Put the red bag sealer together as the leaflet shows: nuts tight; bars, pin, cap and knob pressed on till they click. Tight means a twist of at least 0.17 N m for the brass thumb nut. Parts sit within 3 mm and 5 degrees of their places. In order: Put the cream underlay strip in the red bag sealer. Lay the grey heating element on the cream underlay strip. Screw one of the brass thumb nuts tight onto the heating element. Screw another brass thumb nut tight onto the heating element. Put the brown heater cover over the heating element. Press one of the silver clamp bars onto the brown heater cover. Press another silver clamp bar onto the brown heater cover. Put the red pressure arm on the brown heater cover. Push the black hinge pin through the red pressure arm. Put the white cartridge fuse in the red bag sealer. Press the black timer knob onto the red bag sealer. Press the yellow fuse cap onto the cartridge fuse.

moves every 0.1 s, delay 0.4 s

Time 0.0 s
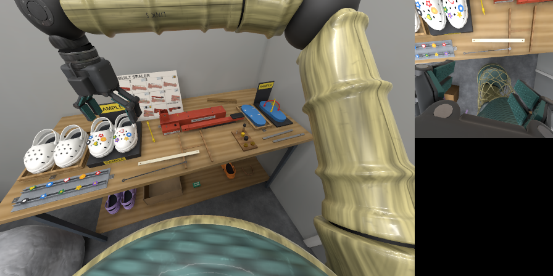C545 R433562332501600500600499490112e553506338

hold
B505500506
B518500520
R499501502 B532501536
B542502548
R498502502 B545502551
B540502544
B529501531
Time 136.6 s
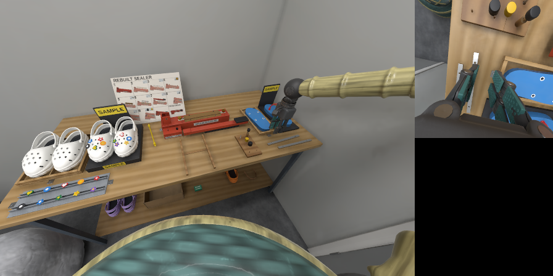C545 R600629393499600500481500598030e650522296

R528512491500498499500e514514485
R519512493
R511510496
R505507499
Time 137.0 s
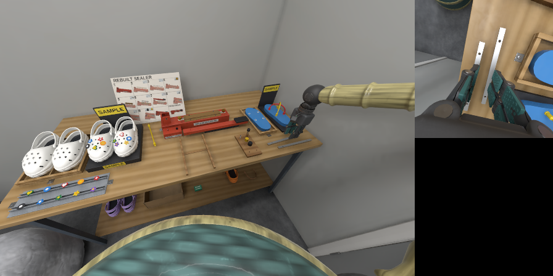C545 R621634386499600500476500597030e662530282

R501504500
R499502500
hold
hold
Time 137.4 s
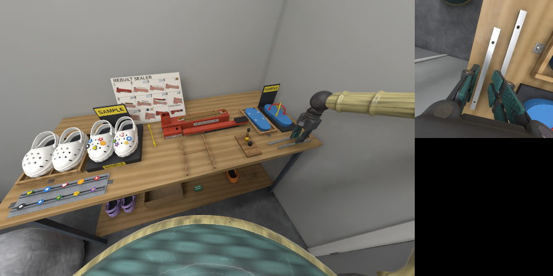C545 R627639384500600500475500597030e665533280

hold
R499499500
hold
hold
hold
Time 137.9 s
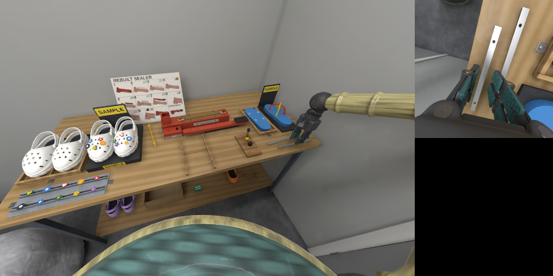C545 R627639384500600500475500597030e664533280

hold
R499499499
hold
R499499500
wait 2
R501502500500499500500
R503504501
R505509501
R505512501
R503513501
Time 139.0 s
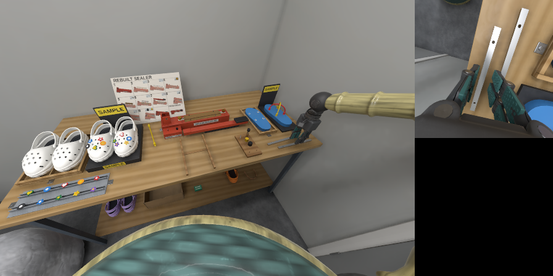C545 R627639384500600500475500597030e664533280

R501513500
R500510500
R499505500
R499502500
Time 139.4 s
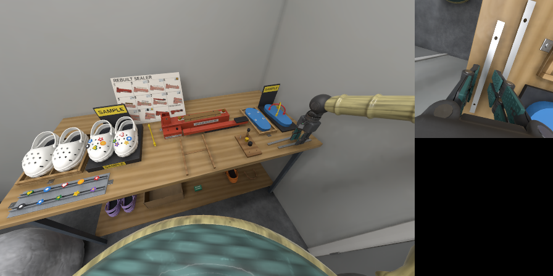C545 R629644384500600500475500597030e664535281

hold
hold
R500499499500500500471
hold
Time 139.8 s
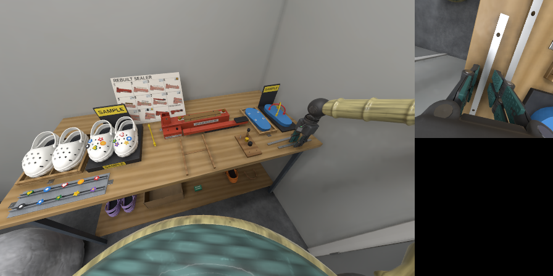C545 R629648384500600500475500597030e664536283

hold
hold
hold
hold
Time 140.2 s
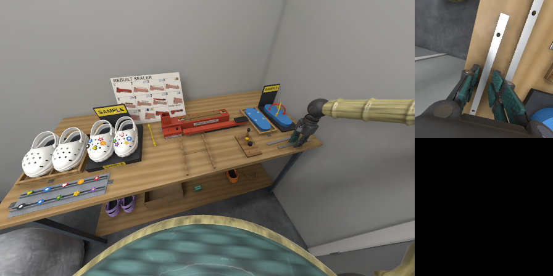C545 R630648384500600500475500597020e664536282

R499497500e501502499
R498494501e501501498
R494489502
R487484505
R478479508
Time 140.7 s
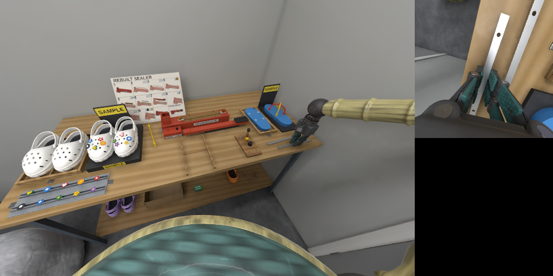C545 R630648384500600500475500597014e664536282

R471476511
R464475514e484485518
R458476516e481486522
R456477517e478484523
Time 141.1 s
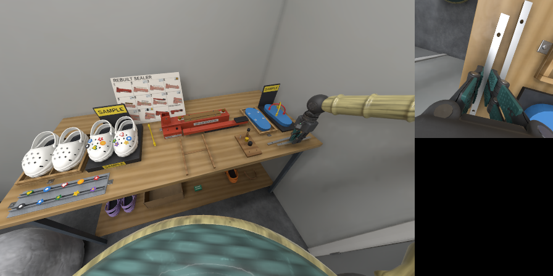C545 R624641386500600500475500597014e662532284

R455476518e476484523
R455477518e475485523
R454479518e473486524
R454484518e472488525
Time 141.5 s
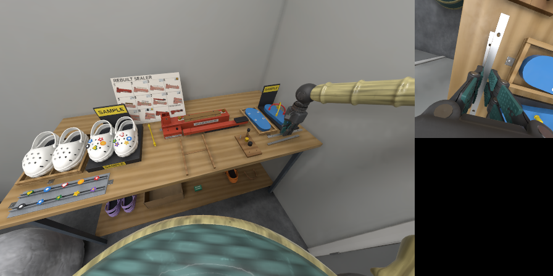C545 R607631394500600500475500597014e654526293

R453488518e470491527
R452493519e469494528
R451497519e467496529
R450499520e466498528
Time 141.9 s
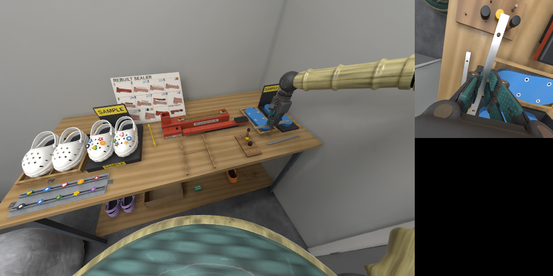C545 R590623401500600500475500597014e645520302

R450500519e465499527
R451499519e464500526
R451499519e464502525
R450499519e462503524
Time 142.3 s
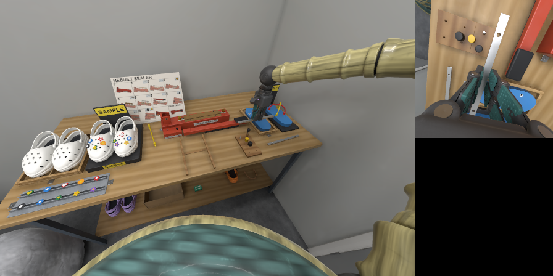C545 R566621411500600499475501597014e627517318

R451500519e461504523
R451501519e461506522
R451502519e460508522
R451503519e459510521
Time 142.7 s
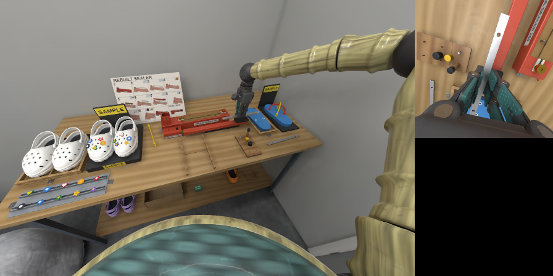C545 R545620420500600499475501597014e611518330

R451503519e459512519
R452504519e458514518
R453504519e457514516
R455504518e459515514
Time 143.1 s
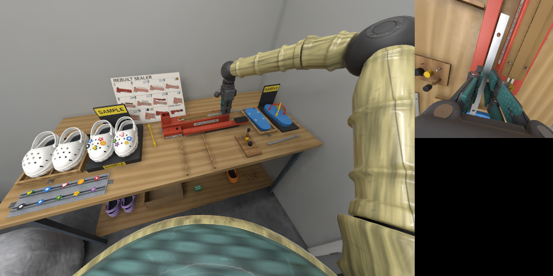C545 R523622429500600499475501597014e592522340

R461506515
R470507512
R479508509
R488508505
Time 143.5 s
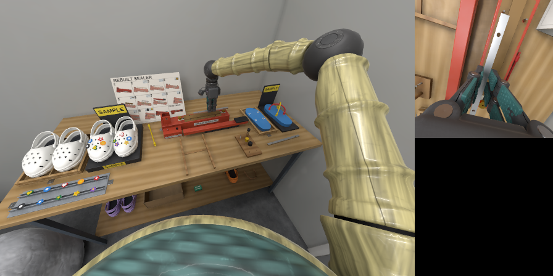C545 R505623437500600499475501597014e578527346

R495508501
R499505500
R500502500
hold
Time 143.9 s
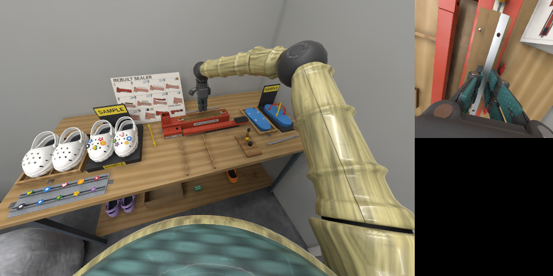C545 R492627442500600500475500597014e563534351

hold
hold
hold
hold
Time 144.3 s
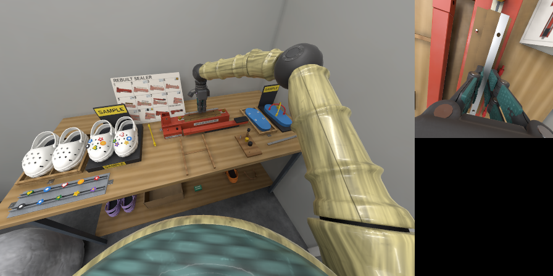C545 R492629442500600500475500597014e563534352

R500500500
hold
R500501502
R499501503
R499502504
R499502504
R499503503
R499504502
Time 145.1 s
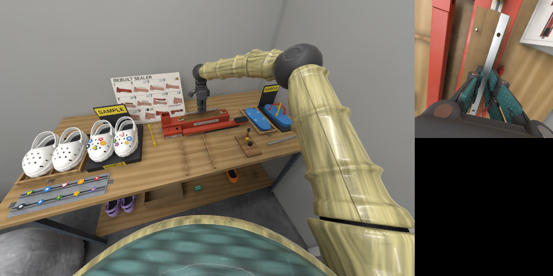C545 R492629443500600500475500597014e562535352

R499504501
R499504500
R500504500
R500504500
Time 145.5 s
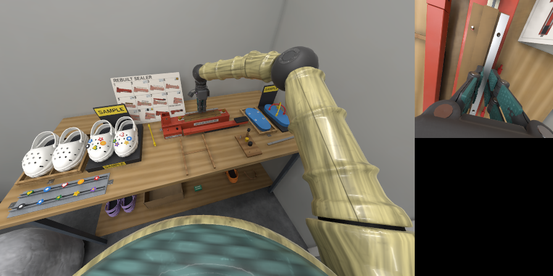C545 R492630445500600500475500597014e561537353

R500504500
hold
R500501500
hold
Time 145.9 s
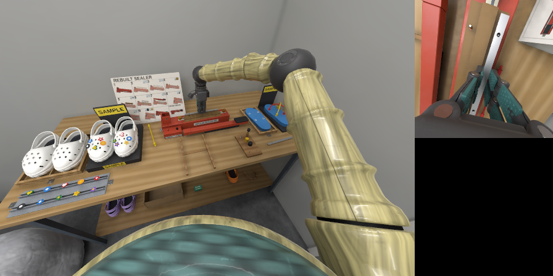C545 R492632445500600500475500597014e561538353

hold
R500501500501500500510
R500501500501500500508
hold
R500501499
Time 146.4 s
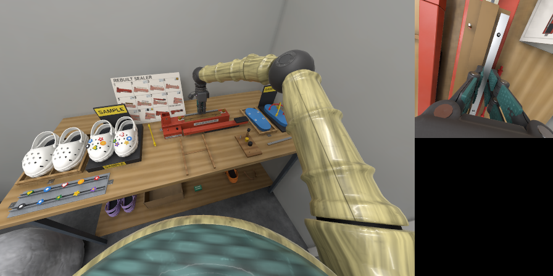C545 R492633445500600500475500597014e560538353

R500500499
R500497499
R500495500e502500500
R499493500e502500500
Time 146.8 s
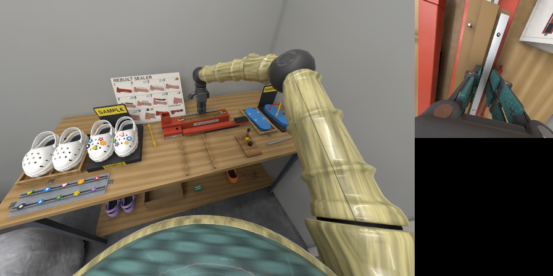C545 R492633445500600500475500597022e561538353

R499495499
hold
R500499500
R500500500500500500478
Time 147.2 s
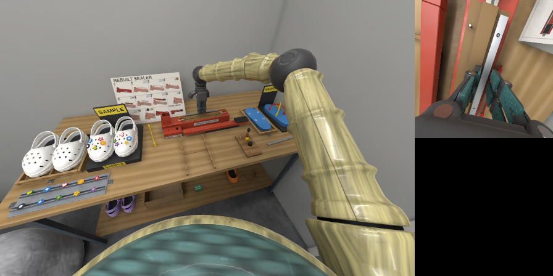C545 R492631445500600500475500597022e561538353

R500500500
hold
hold
hold
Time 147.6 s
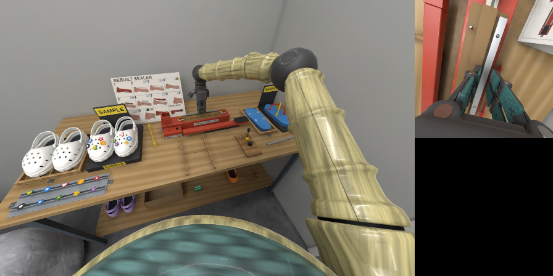C545 R492630445500600501475499597022e561537353

R500502500
R500504500
R500507500
R500510500
R500512500
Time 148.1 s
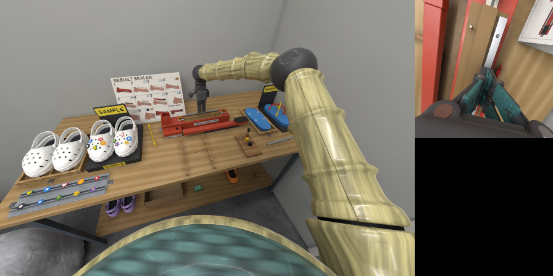C545 R492631445500600501475499597000e561537353

R500516500
R500520500
R500521500
R500519500
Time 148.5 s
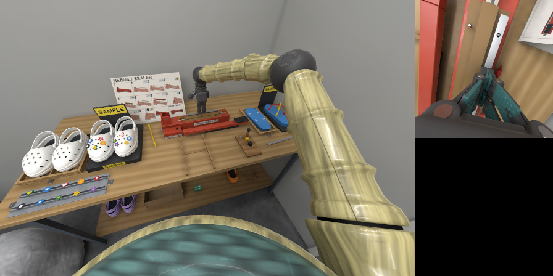C545 R491633445500600501475499597000e561539354

R500515500
R500506500
R500496500
R500490500
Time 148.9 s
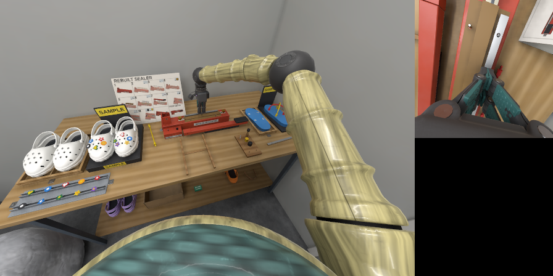C545 R491633446500600501475499597000e561539354

R500487499
R500492499
R500498500
hold
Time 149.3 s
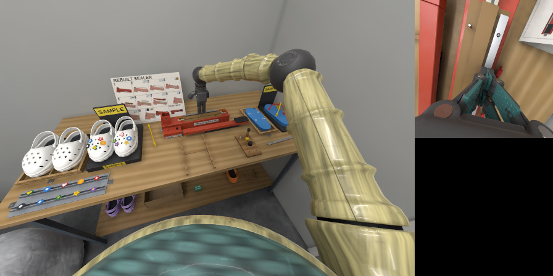C545 R491632445500600500475500597000e561537352

hold
R501497499e503502501
R504496498
R511496496
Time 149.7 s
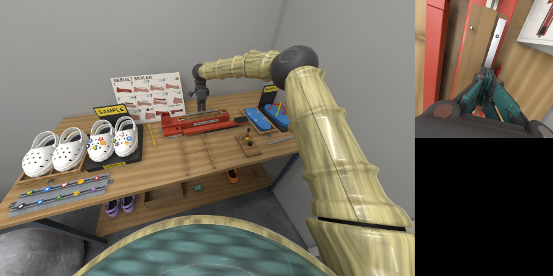C545 R492629445500600501475500597000e561536352

R518494492
R528492489
R536492486
R542493483499499500500e541485488
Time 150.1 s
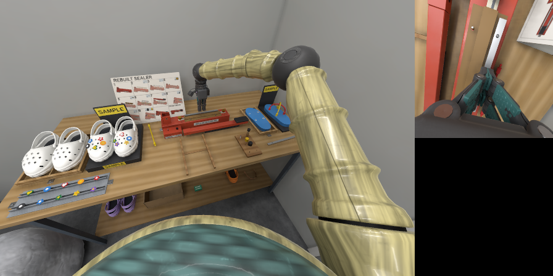C545 R493628444500600500474500597000e564535352

R545495481e544487486
R547496481e543487484
R547496481500499500510e543488482
R547496481500499500507e541490482
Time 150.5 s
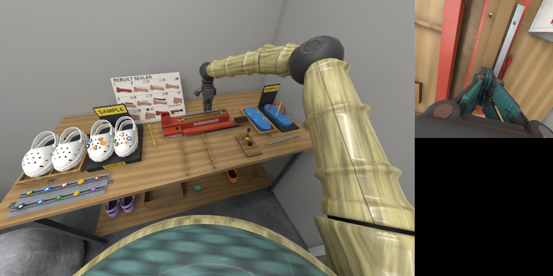C545 R506625439500600501474499597000e578527347

R547498480499500500510e540492481
R547498481e539494480
R547499481499499499510e537495479
R547500481e537496478
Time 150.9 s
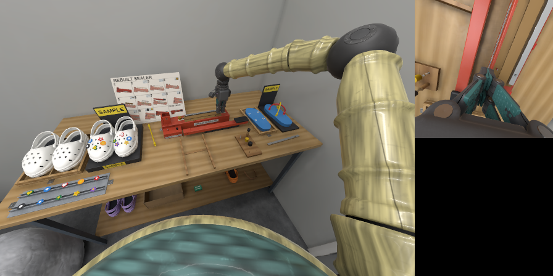C545 R527623430500600501473499596004e598522338

R547500481499500500506
R547500480499500500500
R547500481500499500503e535499474
R546502481e534502474
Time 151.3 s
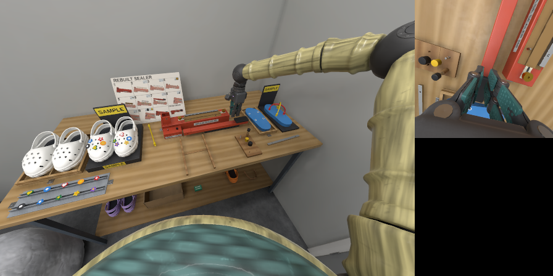C545 R545623422500600501472499596017e611520331

R546504481e533504474
R546506481e531506475
R546508481499499499500e530507475
R545511481e529509475
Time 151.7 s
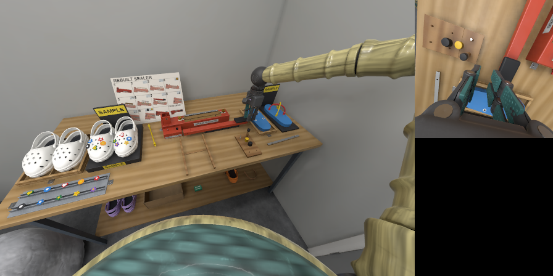C545 R568623412500600501472499596026e631519316

R545513482500500499503e528511475
R543514483500500500500
R541514483
R534514485
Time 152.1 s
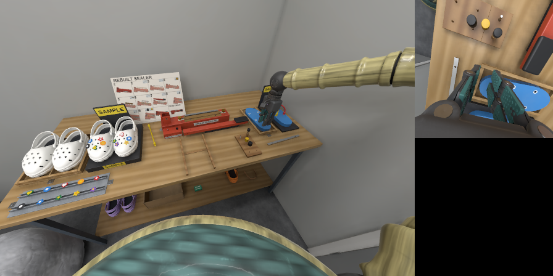C545 R588626403500600500471500596026e644522304

R527515488
R518514493
R511511496e506509497
R504507498
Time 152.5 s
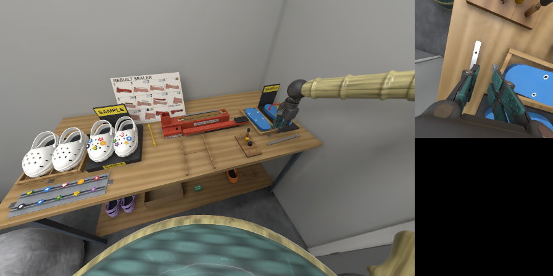C545 R607633395499600500470499596029e654527293

R501505499
hold
hold
R499499500500499500500
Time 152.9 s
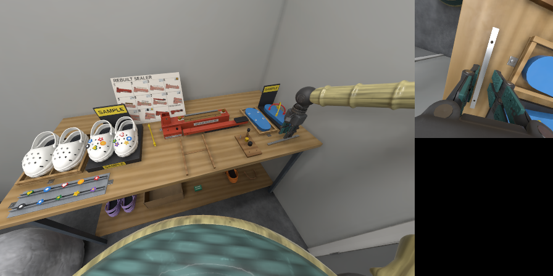C545 R614638392500600500470500596029e657530291

hold
hold
R500502501
R501505501
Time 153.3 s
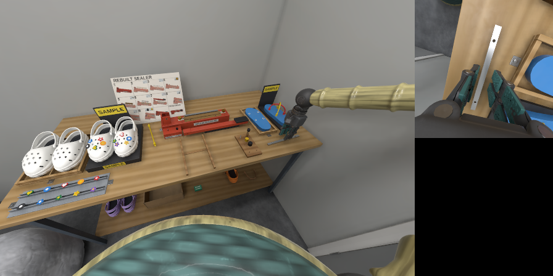C545 R614639392500600500470500595029e657531291

R503509501500499500500
R503513501
R502514500500499500500
R501513500
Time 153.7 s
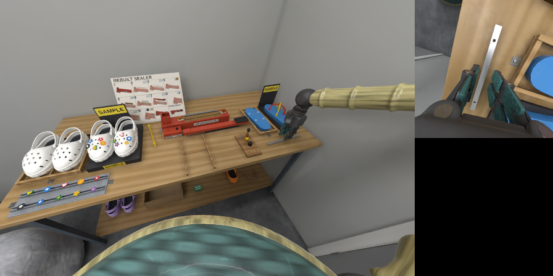C545 R615640392500600500470500595029e657531292

R500509500
R499506500
hold
hold
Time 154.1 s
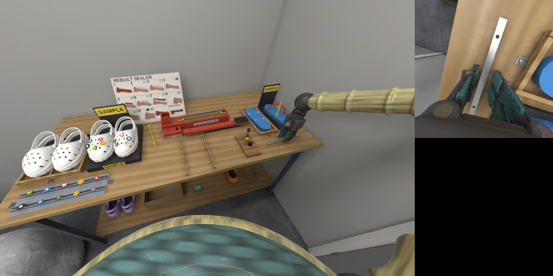C545 R616646392500600500468500595029e657533293

R500499500500500500471
hold
hold
R499500499
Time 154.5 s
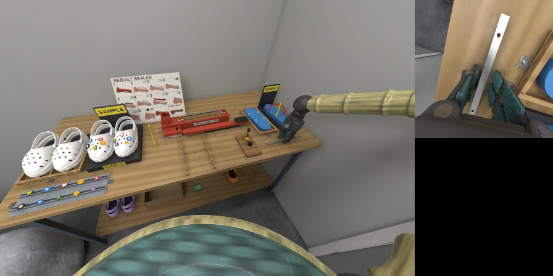C545 R616648393500600500468500595029e657534294

hold
hold
hold
R499497500
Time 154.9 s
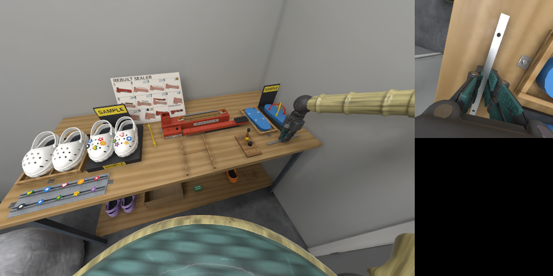C545 R616648393500600500468500595014e657534294

R498494500
R495487501e499497499
R490480503e497494500
R482473505e493488503
R475468507e489484506
R468467509500501499500e485483510
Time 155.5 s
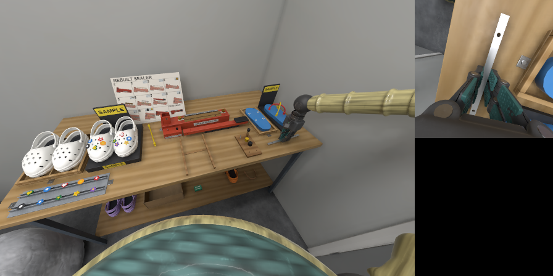C545 R615646393500600500468500595014e657533293

R463470510
R458476512
R455483513
R451490514e473491525
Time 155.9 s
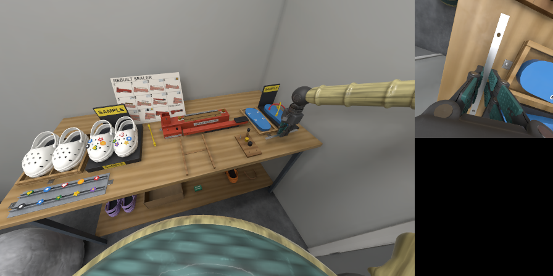C545 R607634395500600500468500595014e653527296

R449495514500501501500e472495527
R448498515e469495528
R448499515e467495528
R447500514501501500500e465496527
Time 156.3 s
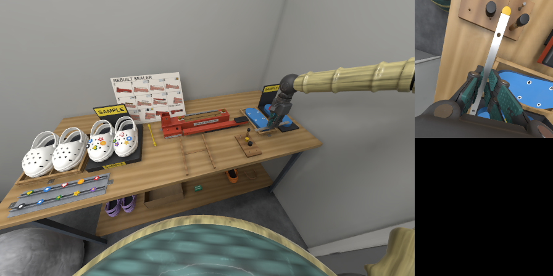C545 R589625401501600500469500595014e641520306

R448499515e464498526
R448499515500501500500e463500526
R448499515e462501525
R448499515e462502523
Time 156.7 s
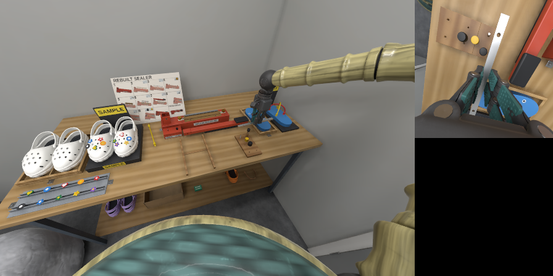C545 R566625408500600500470500595014e626518319

R448499514501501501500e461503522
R448499515e460503521
R448500515e459505520
R448500515500501500500e458507519
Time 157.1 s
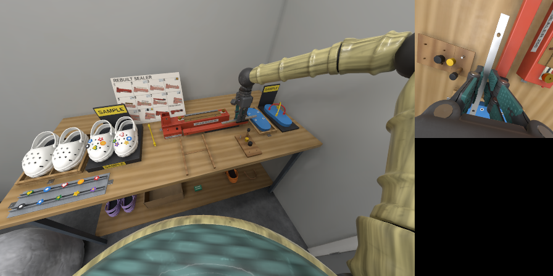C545 R543624415501600499472501596014e610518331

R449500514e458508517
R452501513e460508515
R457501512501501500500e464509513
R466504509
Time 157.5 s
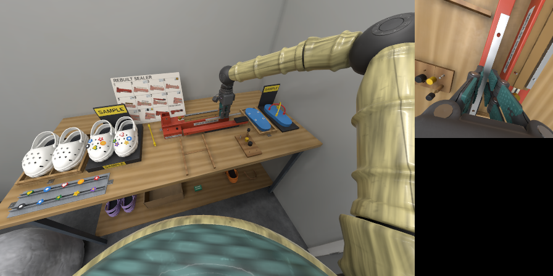C545 R520624422500600500473500596014e591520340

R476506506
R487507504
R495507502
R499505501
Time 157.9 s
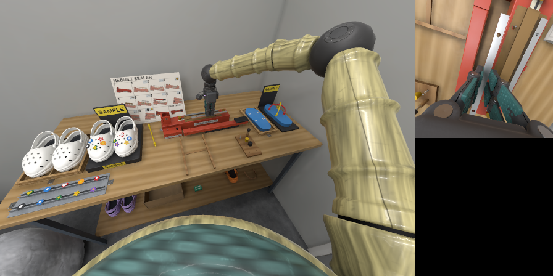C545 R500625428501600499474501597014e575525346

R500503500
hold
hold
hold
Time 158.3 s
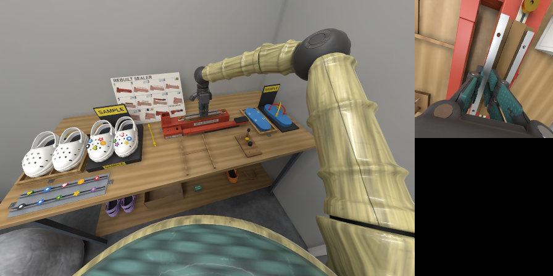C545 R495628430500600500474500597014e572527348

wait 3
R500500501
R500500502
R500501503
R499502503500501500500
R499502504
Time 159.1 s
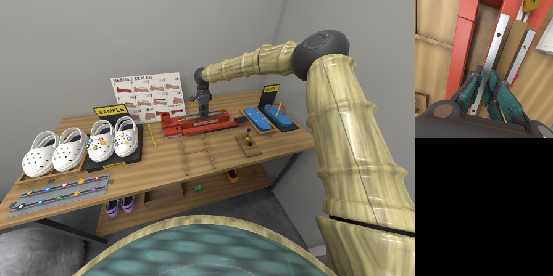C545 R495629430500600500474500597014e571527348

R499502504
R499503502
R499504501
R500504500
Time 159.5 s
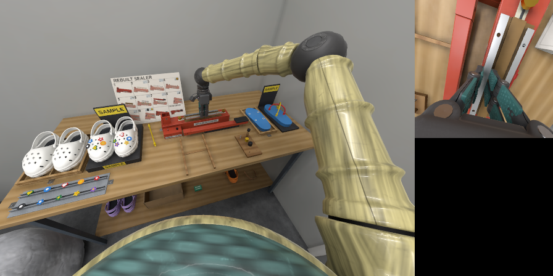C545 R495630432500600500475500597014e570528349

R500505500
R500505500
R500504500
R500502500
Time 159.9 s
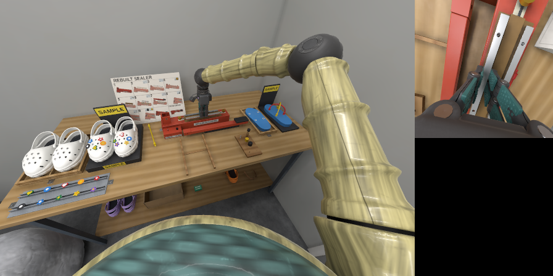C545 R495631433500600500475500597014e570529349

R500501499
hold
hold
R500500500500500500510
